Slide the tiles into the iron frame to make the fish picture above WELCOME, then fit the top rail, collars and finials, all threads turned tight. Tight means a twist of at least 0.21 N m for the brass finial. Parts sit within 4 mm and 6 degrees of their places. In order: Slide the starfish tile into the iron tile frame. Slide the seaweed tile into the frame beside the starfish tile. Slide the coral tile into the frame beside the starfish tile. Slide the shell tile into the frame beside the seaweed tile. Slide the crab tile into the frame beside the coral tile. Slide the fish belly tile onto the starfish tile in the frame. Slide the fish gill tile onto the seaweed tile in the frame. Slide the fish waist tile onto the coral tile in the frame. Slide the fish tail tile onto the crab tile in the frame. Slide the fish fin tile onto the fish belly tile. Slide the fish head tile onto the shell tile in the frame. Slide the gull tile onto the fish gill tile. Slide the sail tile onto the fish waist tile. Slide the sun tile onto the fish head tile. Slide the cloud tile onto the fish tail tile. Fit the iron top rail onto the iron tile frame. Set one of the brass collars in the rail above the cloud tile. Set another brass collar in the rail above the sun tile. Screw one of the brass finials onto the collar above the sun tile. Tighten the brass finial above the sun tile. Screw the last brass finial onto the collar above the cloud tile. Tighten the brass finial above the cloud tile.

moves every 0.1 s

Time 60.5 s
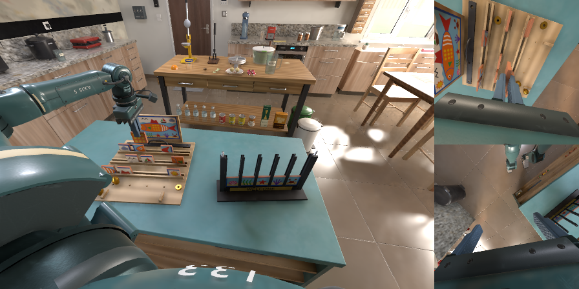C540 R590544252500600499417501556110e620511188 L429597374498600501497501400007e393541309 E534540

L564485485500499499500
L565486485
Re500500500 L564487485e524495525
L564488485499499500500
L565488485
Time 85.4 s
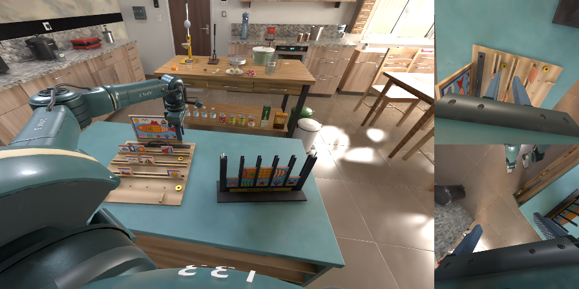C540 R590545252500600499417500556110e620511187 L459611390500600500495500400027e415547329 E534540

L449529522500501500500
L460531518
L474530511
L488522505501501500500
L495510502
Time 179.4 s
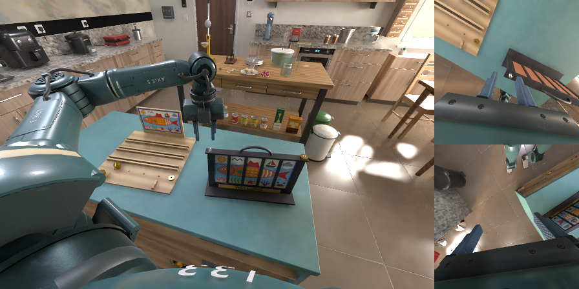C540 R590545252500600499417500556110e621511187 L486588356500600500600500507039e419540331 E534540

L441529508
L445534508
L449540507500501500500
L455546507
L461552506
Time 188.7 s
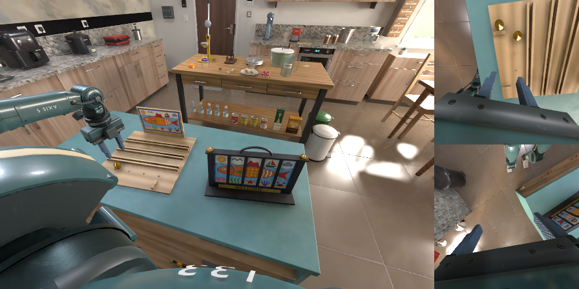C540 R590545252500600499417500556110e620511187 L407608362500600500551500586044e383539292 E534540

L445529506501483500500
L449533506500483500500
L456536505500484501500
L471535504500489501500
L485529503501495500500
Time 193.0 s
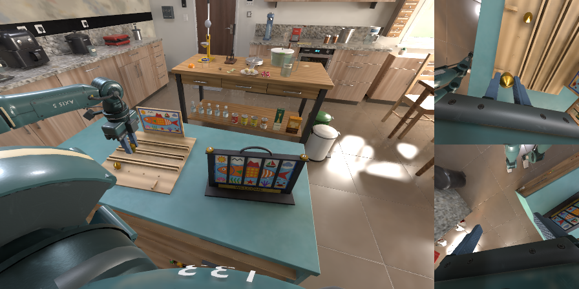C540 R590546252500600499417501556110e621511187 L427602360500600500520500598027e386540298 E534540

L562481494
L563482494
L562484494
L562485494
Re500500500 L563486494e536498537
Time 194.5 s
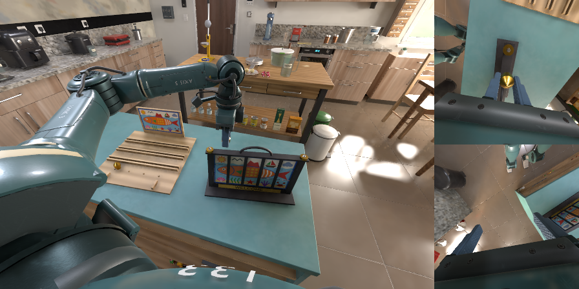C540 R590546252500600499417501556110e621511187 L506588353500600500520500598027e433540337 E534540

hold
L488501501
L477502502
L471504502
L473506501e476499491
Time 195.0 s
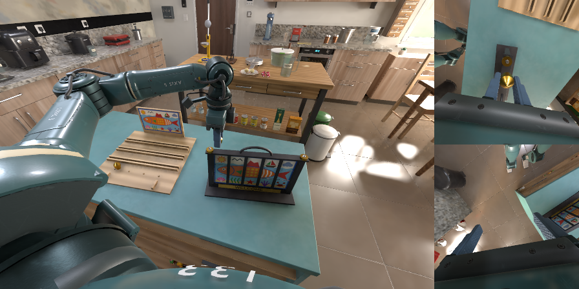C540 R590546252500600499417500556110e621511187 L499589353500600500520500598027e426541334 E534540

L482507501
L492506501
L497506500
L499505500
L500504500
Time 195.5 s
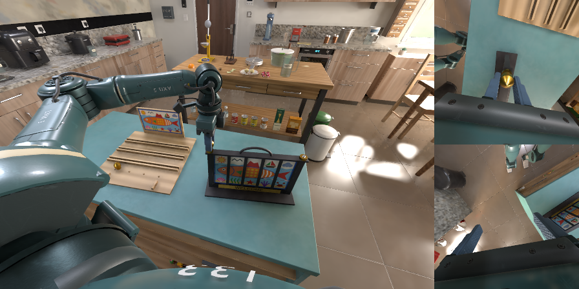C540 R590546252500600499417500556110e621511187 L493593353500600499520501598027e421542333 E534540

L501505501500503500500
L501505501500522500500
L500505501500544500500
L500505501500555500500
L501505502500556500500
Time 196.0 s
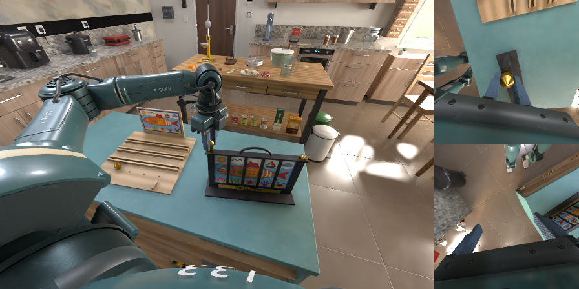C540 R590546252500600499417500556110e621512188 L493593353500600500566500575027e421542333 E534540

L501505502500556500500
L501505502500556500500e499499500
L501505502500557500500e499498500
L501505502500557500500e500499500
L502505502500557500500
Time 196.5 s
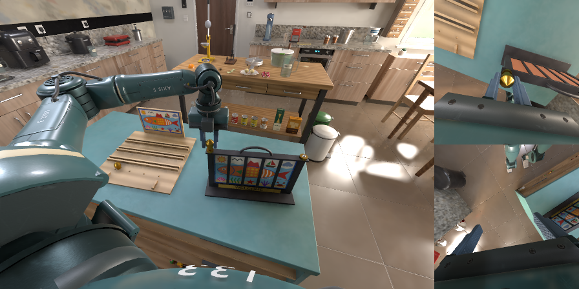C540 R590546252500600499417500556110e621511188 L493593353500600500598500482027e421541333 E534540

L502505502500557500500
L502505502500556500500
L503505502500556500500
L503505502500557500500
L503505502500557500500
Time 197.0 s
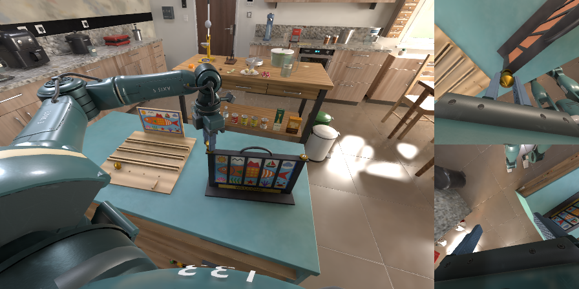C540 R590546252500600499417501556110e621511188 L493593353500600500536500407027e421542333 E534540

L503505501500557500500e501499501
L503505501500557500500e501497501
L503505501500556500500
L503505501500557500500
L503505500500557500500
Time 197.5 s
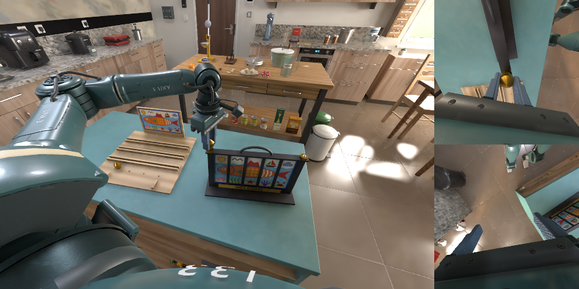C540 R590545252500600499417501556110e621511188 L493592354500600500447500415027e421541333 E534540

L503505500500556500500
L503505500500556500500
L503505500500557500500
L502505500500557500500e501499501
L502505500500557500500e501499500
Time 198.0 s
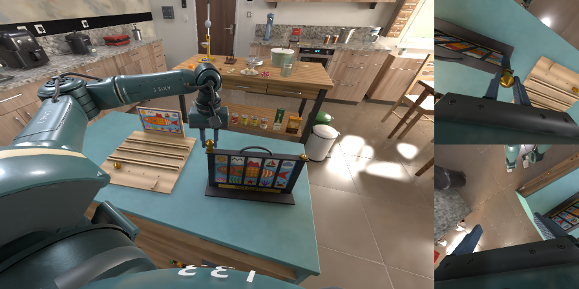C540 R590545252500600499417500556110e621511188 L493592354500600500401500511027e421541333 E534540

L502505499500557500500e500501500
L502505500500556500500e502501501
L501505500500557500500e500500500
L501505500500552500500
L501505500500532500500
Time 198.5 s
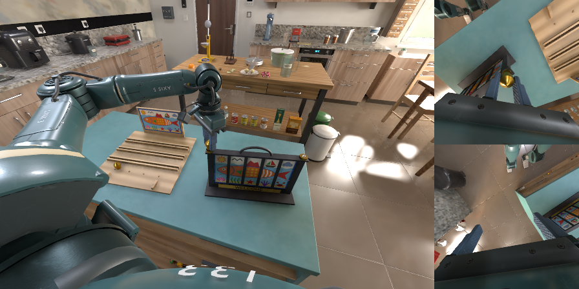C540 R590546252500600499417500556110e621511188 L493593354500600500456501590027e421541333 E534540

L501505500500512500500
hold
hold
L501501500
L501498500
L501497500
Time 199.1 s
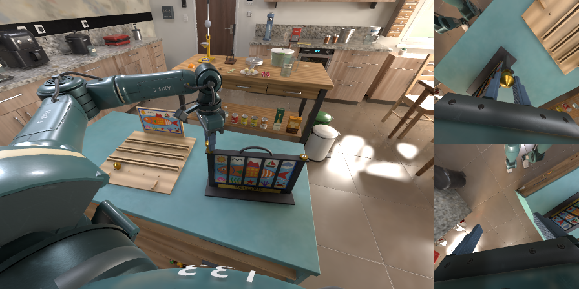C540 R590546252500600499417501556110e621511187 L493593353500600499465501594027e421541332 E534540

hold
hold
L501497500500500500510
L501497500500500500508
hold
hold
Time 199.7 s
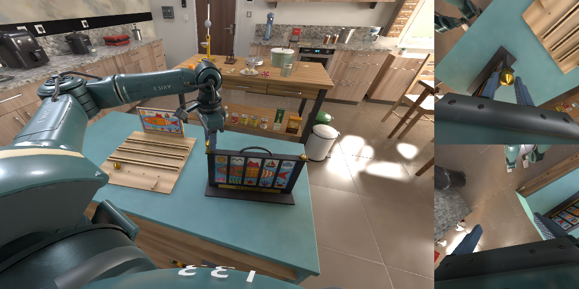C540 R590546252500600499417500556110e620511187 L494592353501600500465501594035e421541333 E534540

L499501500500488500500
L499501500500466500500
L500501500500450500500
L500501500500445500500
L500501500500444500500
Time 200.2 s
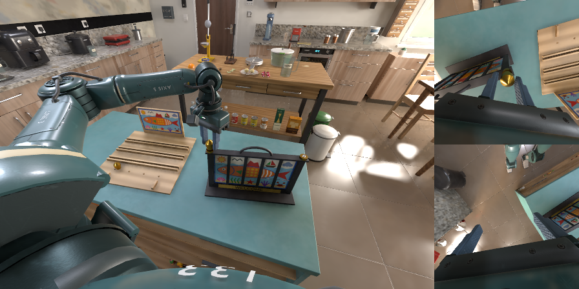C540 R590546252500600499417500556110e621511187 L494592353500600500417500556035e421542332 E534540

L500500500499443500500e501498501
L500500500499444500500
L500500500500444500500
L500501500500444500500
L500501500500443500500
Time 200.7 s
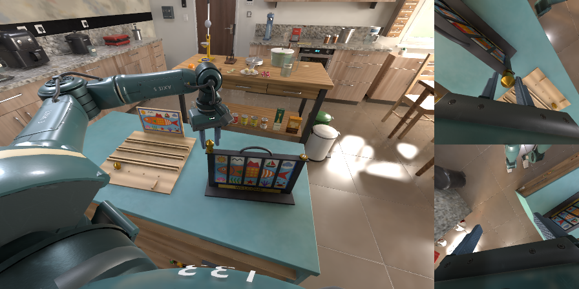C540 R590546252500600499417500556110e621511187 L494592353500600500410500457035e421542332 E534540

L500500500500443500500e499498500
L500500500500444500500
L500500500500444500500
L500501500500443500500
L500500500500443500500
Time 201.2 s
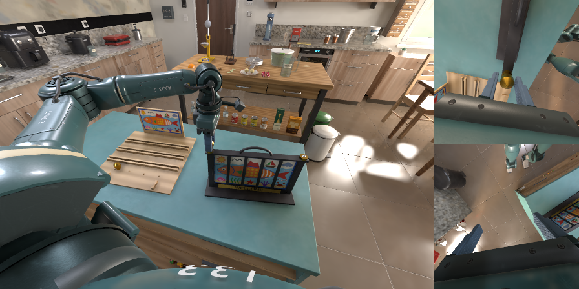C540 R590546252500600499417500556110e621511187 L494593353500600500492500400035e421542332 E534540

L500500500500444500500e499498500
L500500500500444500500
L500500500500444500500
L500501500500444500500
L500501500500444500500
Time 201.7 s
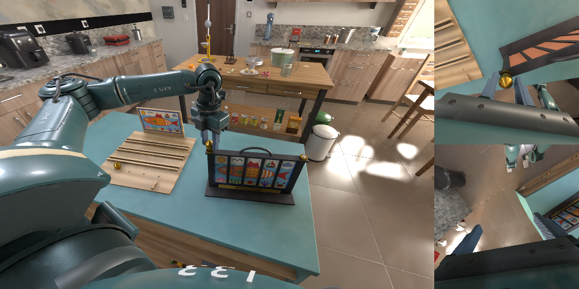C540 R590546252500600499417500556110e621511187 L494593353500600500581499442035e421542332 E534540

L500500500500444500500e500498501
L500500500500444500500
L500500500500444500500
L500500499500444500500
L500500500500456500500
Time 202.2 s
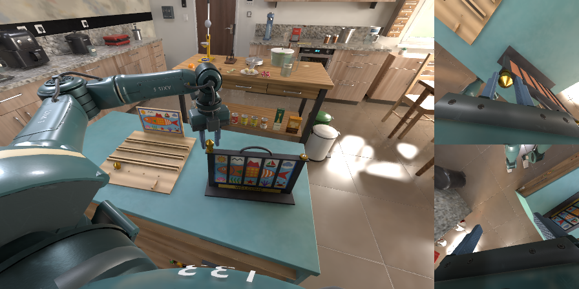C540 R590545252500600499417500556110e621511187 L494592353500600500591500540035e421542332 E534540

L500501500500478500500
hold
hold
L500500500500500500465
hold
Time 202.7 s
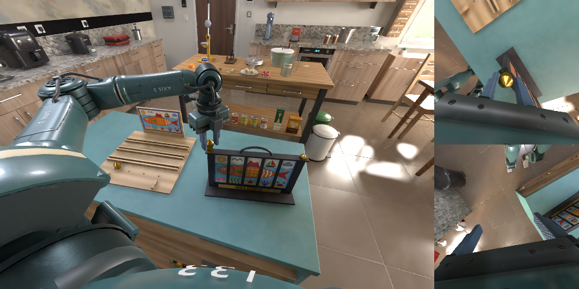C540 R590545252500600499417500556110e621511187 L494593353500600500582500558032e421542332 E534540

hold
hold
L501499501500513500500e499496501
L501499501500535500500
L502500501500551500500
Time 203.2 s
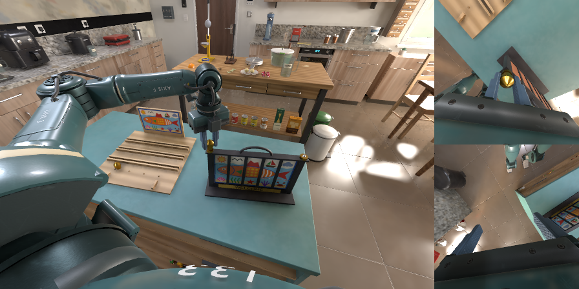C540 R590545252500600499417501556110e621511187 L493593353500600500589500546027e421541332 E534540

L502500501500556500500
L502500501500557500500
L502500501500557500500
L502499501500557500500e501498501
L502499501500557500500
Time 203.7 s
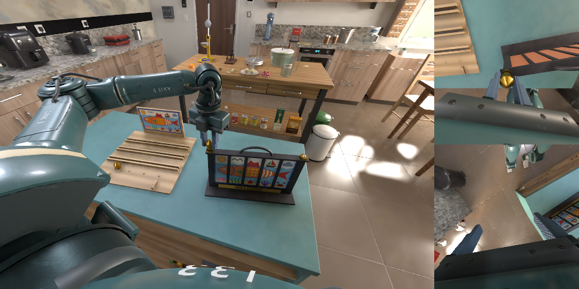C540 R590545252500600499417501556110e621511187 L493593353500600500580500440027e421542332 E534540

L503500501500557500500
L503500501500558500500
L503500501500558499500
L503500501500557499500e501498501
L503500501500557499500
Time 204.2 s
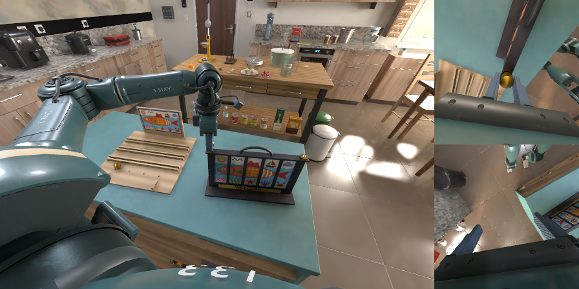C540 R590546252500600499417501556110e621511187 L493593353500600500490500401027e421542332 E534540

L503500500500558499500
L503500500500558500500
L503500500499557500500
L503500500499557500500
L503500500499558500500e500497501
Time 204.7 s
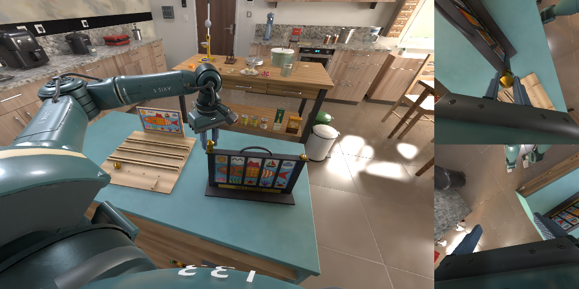C540 R590545252500600499417501556110e621511187 L493593353500600500409500458027e421542332 E534540

L502499500500558500500
L502499500500557500500
L502500500499557500500
L502500500500557500500
L502500500500558500500
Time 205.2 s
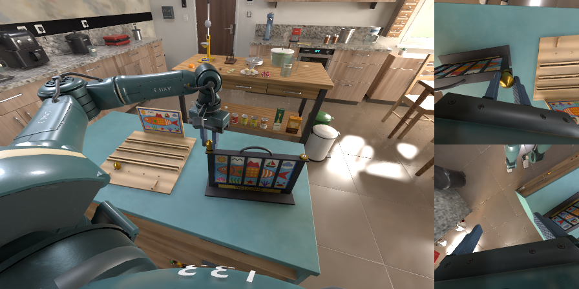C540 R590546252500600499417501556110e621511187 L493593353500600500418500557027e421542332 E534540

L502500500500558500500
L502500500500545500500e501498501
L501499500500523500500
hold
hold
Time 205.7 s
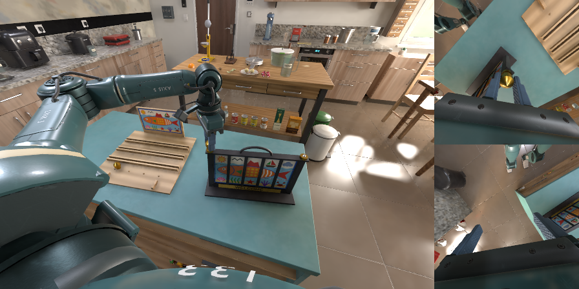C540 R590545252500600499417500556110e621511187 L493593353500600500465500594027e421541332 E534540

hold
L501499500500500500510
L501499500500500500508
L501500500
hold
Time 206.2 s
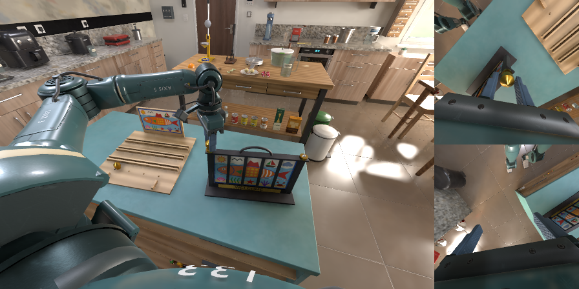C540 R590545252500600499417500556110e620511187 L494593353500600500465500594035e421541333 E534540

L500501500500488500500
L500500500500466500500
L500500500500450500500
L500500500500445500500
L500500500500444500500e498497500
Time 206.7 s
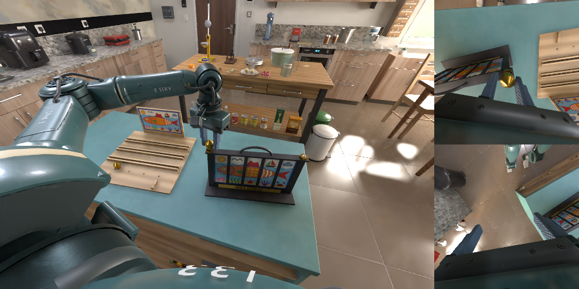C540 R590545252500600499417501556110e620511187 L494593353500600500412500547035e422542333 E534540

L500500500500444500500
L500500500500443500500
L500500500500443500500
L500500500500443500500
L500500500500444500500
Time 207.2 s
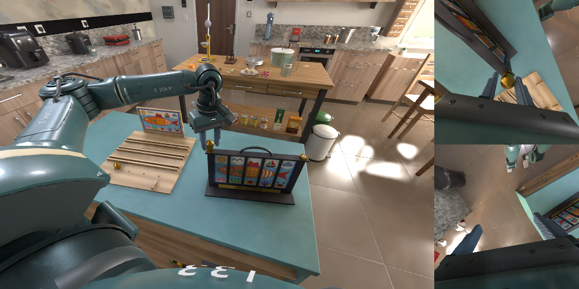C540 R590546252500600499417500556110e621511187 L494593353500600500415500447035e422542333 E534540

L500500500500444500500e499499500
L500500500500444500500
L499500500500444500500
L499500500500444500500
L500500500500444500500e500497501
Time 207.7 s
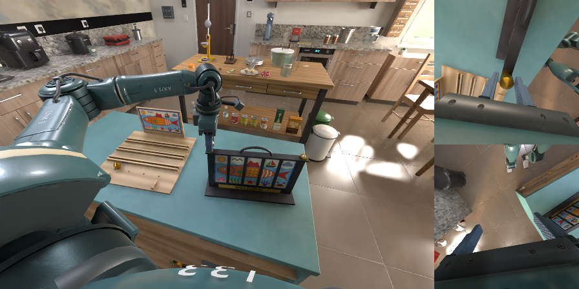C540 R590546252500600499417500556110e621511187 L493593353500600499502499400035e421542332 E534540

L500500500500444500500
L500499500500444500500
L500500500500444500500
L500500500500443500500
L500500500500443500500
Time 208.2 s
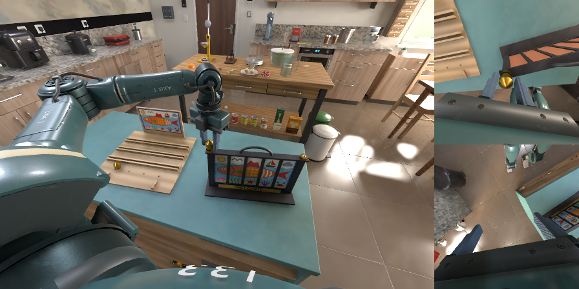C540 R590545252500600499417500556110e620511187 L493593353500600499587499451035e421542332 E534540

L500500500500444500500e500497501
L500500500500444500500
L500500500500444500500
L500500500500443500500
L500500500500456500500
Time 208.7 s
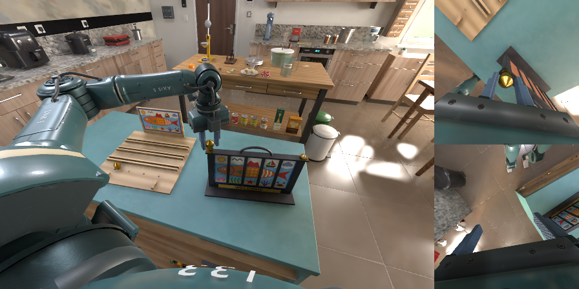C540 R590546252500600499417501556110e621511187 L493593353501600500587500549035e421541332 E534540

L500500500500478500500
hold
hold
L500500500500501500465
hold
